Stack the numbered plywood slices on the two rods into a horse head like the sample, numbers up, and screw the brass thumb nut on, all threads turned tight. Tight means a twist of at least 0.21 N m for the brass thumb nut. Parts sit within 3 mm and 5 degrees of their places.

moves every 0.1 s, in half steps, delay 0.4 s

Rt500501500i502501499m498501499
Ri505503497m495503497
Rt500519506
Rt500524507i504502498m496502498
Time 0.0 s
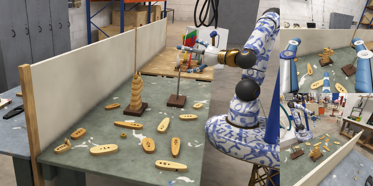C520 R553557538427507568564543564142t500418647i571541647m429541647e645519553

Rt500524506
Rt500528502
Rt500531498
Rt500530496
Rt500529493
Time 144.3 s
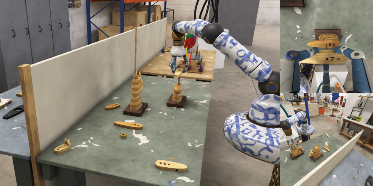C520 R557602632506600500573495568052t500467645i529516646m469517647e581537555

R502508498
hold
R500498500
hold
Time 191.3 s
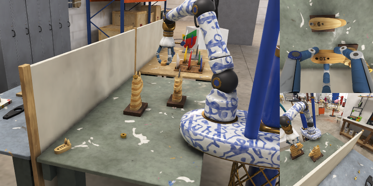C520 R543589634499600500425499434048t500468646i527516646m471517648e569511560

R516524498
R508512499
R502504498
hold
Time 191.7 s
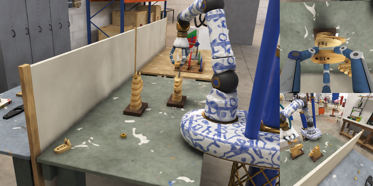C520 R560591631499600500425499434048t500468646i527516646m471517648e577506554

R500500500
hold
hold
hold
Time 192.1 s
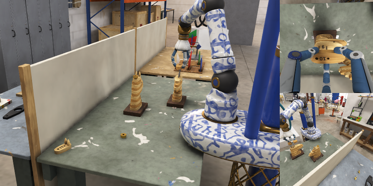C520 R562593631499600500425500434048t500468646i527516646m471517648e577506554

hold
R500500502502500502500
R500500504505498508500
R500502504505498508500
R502506504502498504500
R500510502
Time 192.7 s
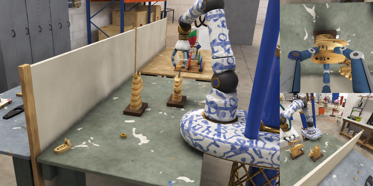C520 R562593631500600500425500434048t500468646i527516646m471517648e577506554

R500510500
R500508500
R500510500
R500510500
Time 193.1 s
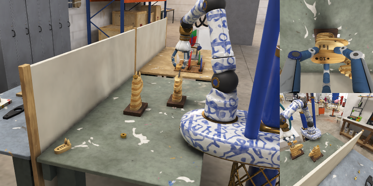C520 R562594632496600503426498433048t500468646i527516646m471517648e578506554

R500506498
R502504498
R500506500
R500508502
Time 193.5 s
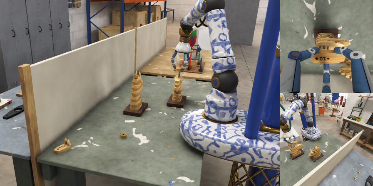C520 R562597632496600503426498433048t500468646i527516646m471517648e578506555

R500508500
R500510500
R500510500
R500508500
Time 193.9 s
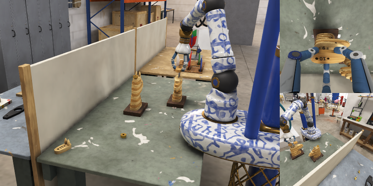C520 R562598631496600503426499433048t500468646i527516646m471517648e578506555

R500508500
R500506500
hold
R498500498
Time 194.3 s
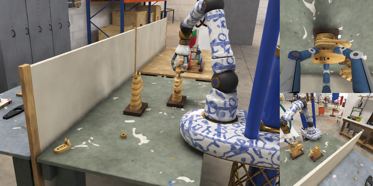C520 R562600632496600503426499433048t500468646i527516646m471517648e578507556

R500502498
hold
R502502500
hold
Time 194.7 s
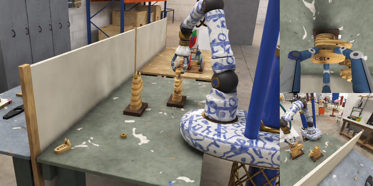C520 R562601632496600503426499433048t500468646i527516646m471517648e577507556

R500500502
hold
R498502500
R498506500
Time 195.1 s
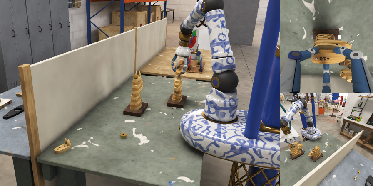C520 R562602631496600503426499433048t500468646i527516646m471517648e577507556

R500508500
R500506500
hold
R500500500
hold
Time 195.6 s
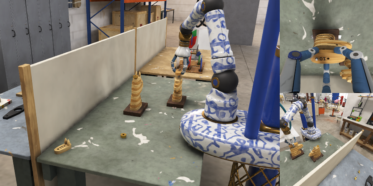C520 R562603632496600503426499433048t500468646i527516646m471517648e577507556

hold
R500512500
R500524500
R500526500
R500520498
R500512498
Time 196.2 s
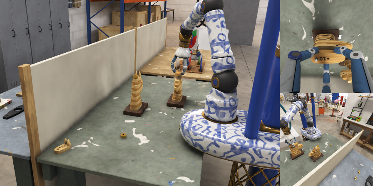C520 R562603632496600503426499433048t500468646i527516646m471517648e577507557

R500504500
hold
hold
Rt500499500i500500501m502499499
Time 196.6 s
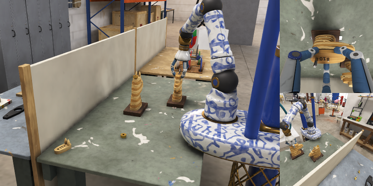C520 R562608631496600503426498433048t500468646i527516646m471517648e576508558

Rt500501500i499500500m501500500
Rt500499500i501501500m499500500
Rt500499500i501501500m499500500
Rt500498500i502502500m499500500
Rt500497500i503502500m498501500
Rt500493500i506504500m495503499
Ri505503500m496502499
Rt500496500i503502500m498501499
Rt500499500
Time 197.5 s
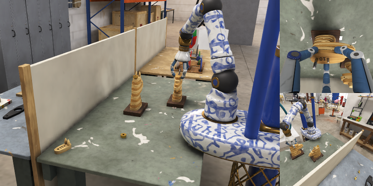C520 R562609631496600503426499433053t500466647i529516646m468519648e576508559

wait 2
R497472494
R492444483
R481438454
R470448431
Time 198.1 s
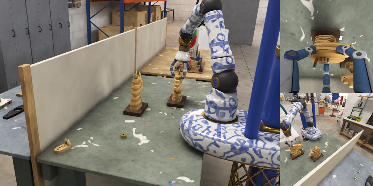C520 R562609631496600503426499433064t500460647i534519646m465520647e576508559

R457470418
R446490413
R438506416
R435516421
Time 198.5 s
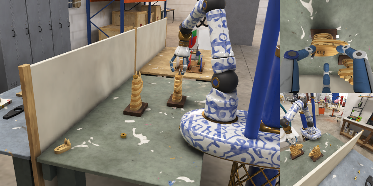C520 R561601628495600503426499433064t500460647i534519646m465520647e578505551

R429522423
R427522428
R428524430
R426526430
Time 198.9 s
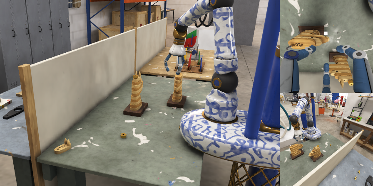C520 R549596608495600504426499433064t500460647i534519646m465520647e582501538

R424528432
R426530434
R426530434
R426528436
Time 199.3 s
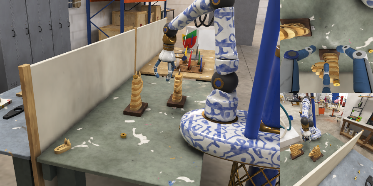C520 R533602592496600503426499433064t500460647i534519646m465520647e581501535

R426528434498506502500
R426530436499512506500
R430530435498518514500
R432530433496524523500
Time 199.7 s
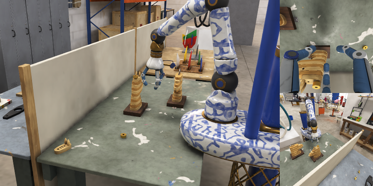C520 R516608577496600503426499433064t500460647i534519646m465520647e574502535

R434530431495530529500
R434530431493534531500
R434530433489538529500
R432528431487540526500
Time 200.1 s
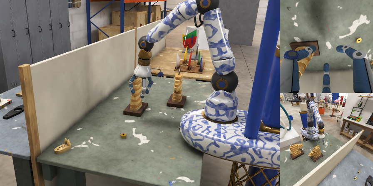C520 R499615562491600503421495439064t500460647i534519646m465520647e566504536

R430524429484540520500
R429522427484542518500
R428520430486544516500
R425516428486544516500
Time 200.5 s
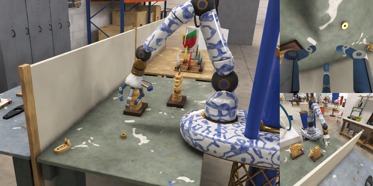C520 R484622547471596503411475461064t500460647i534520646m465520647e560506533

R425514426488544515500
R424510428489542513500
R422506428491542509500
R420502429494542503500
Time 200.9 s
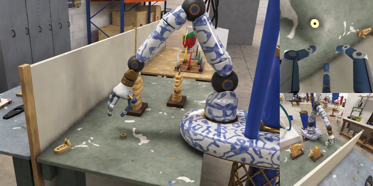C520 R468627531460592503408460494064t500460647i534520646m465520647e549511523

R418500429498540496500
R417502427501536492500
R418506429503532492500e450608431
R422512434503528494500e445616458
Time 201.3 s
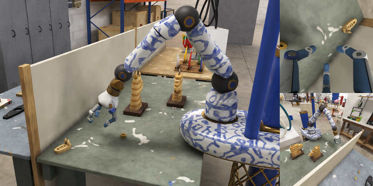C520 R451629514455589509415454527064t500460647i534520646m465520647e540519504

R440520446504520496500e452602481
R458524464502512500500e463578496
R476516481e482542500
hold
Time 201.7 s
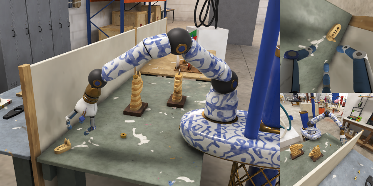C520 R433630499464591520424459550064t500460647i534520646m465520647e530540485

hold
hold
hold
hold
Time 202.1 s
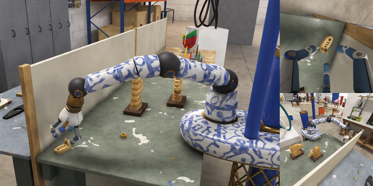C520 R424635490469591526429459557064t500460647i534520646m465520647e522557483

hold
R500496502
hold
hold
R500500500
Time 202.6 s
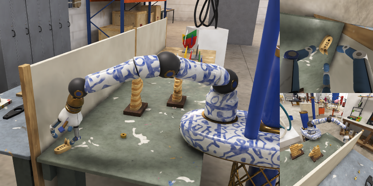C520 R423635490468591525429459557064t500460647i534520646m465520647e522557483

hold
Rt500512502i516509501m484509501
Rt500513501m484509500
Rt500522494i516509500m484509500
Rt500527487i511506499m490505498
Rt500526486m494503499
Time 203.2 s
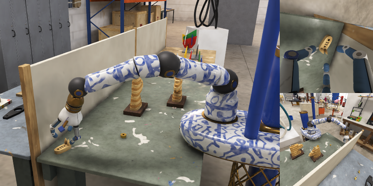C520 R423634490468591525429459557064t500460647i534520646m465521647e522557483

Rt500521486
Rt500517488
Rt500515489
Rt500513491
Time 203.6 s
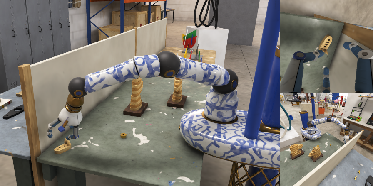C520 R423634490468591525429459557073t500488639i553530647m447530647e522557483

Rt500512491
Rt500512490
Rt500511485
Rt500508485
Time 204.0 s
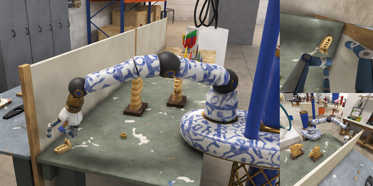C520 R423634490468591525429459557075t500511625i555531647m445531647e522557483

R500512498t500504492
R500532496t500501496
R497550494502500502500t500500497
R498564496
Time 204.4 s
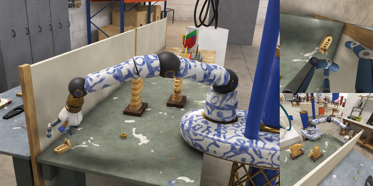C520 R423634490468591525429459557085t500525610i555531647m445531647e522557483

R500562498502500502500t500500497
R500550500t500500496
R500534500
R500520500t500500499
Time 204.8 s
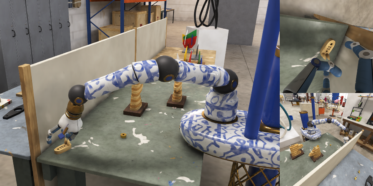C520 R423643489467591526429458557087t500528603i555531647m445531647e521561482

R500508500
hold
Rt500500501
Rt500500501
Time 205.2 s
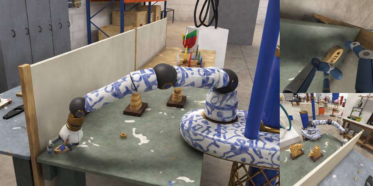C520 R423653489467590527429457556087t500528598i555531647m445531647e520568481

Rt500500502
Rt500500501
Rt500500498
Rt500499497
hold
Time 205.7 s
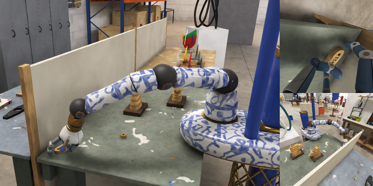C520 R423653489467590527429457556087t500528600i555531647m445531647e520568481

Ri484491501m516491501
Rm515491501
Ri485492501m515492501
Rt500501501i487493500m513493500
Ri485494499m515494499
Rt500501502
Ri485497499
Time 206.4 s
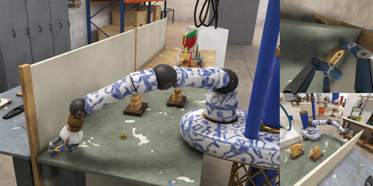C520 R423653489467590527429457556072t500527598i546526648m455526648e520568481

Rt500500502m514497499
Rt500500502
hold
hold
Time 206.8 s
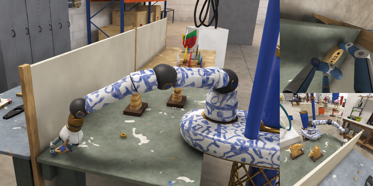C520 R423653489467590527429457556069t500528600i544522648m456522648e520568481

R516476502500504500500
R533450506500508500500
R553436510500514500500
R570434514500520498500
R578436515500524498500
R580438515500528498500
R580442517502530498500
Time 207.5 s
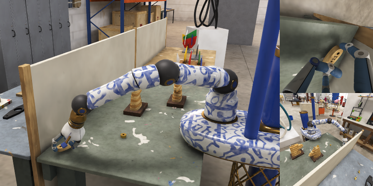C520 R426648490467590528431457558069t500528602i544522648m455522648e523562479

R582444517502530498500e560452477
R583444519502532498500
R581446519502534498500
R581448523502536498500
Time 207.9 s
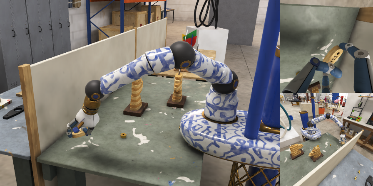C520 R443634493472591532442458570069t500528602i544522648m455522648e535544474

R579450525502538498500
R580452529502538498500
R578454533500540498500
R577456538500542498500
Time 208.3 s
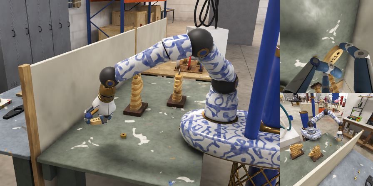C520 R461622497481591538459458581069t500528602i544522648m455522648e548533471

R577458542502542498500
R578460546502542498500
R576462550502542498500e535478510
R574462552502542498500
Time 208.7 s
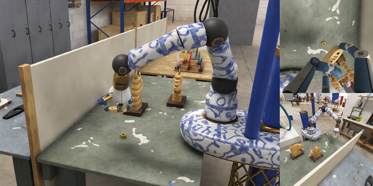C520 R478612504492591541484458590069t500528602i544522648m455522648e559525472

R573464554502544498500
R573466558502544498500
R573466560502544498500
R571468562502544498500
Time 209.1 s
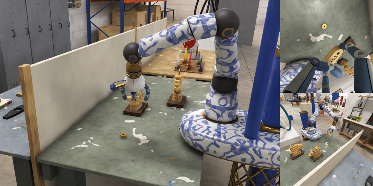C520 R496603514505591541512459590069t500528602i544522648m455522648e568518475

R572470566500544498500
R570472571500544498500
R569474573502544498500
R567474575502542498500
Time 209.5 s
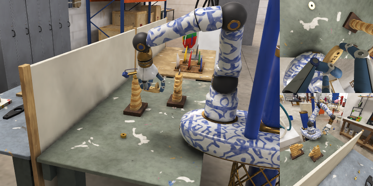C520 R512596526518591537540459582069t500528602i544522648m455522648e575513480

R567474579502542498500
R564478585502542500500e479492527
R560480588502540500500e474488539
R557482592502540498500e470484556
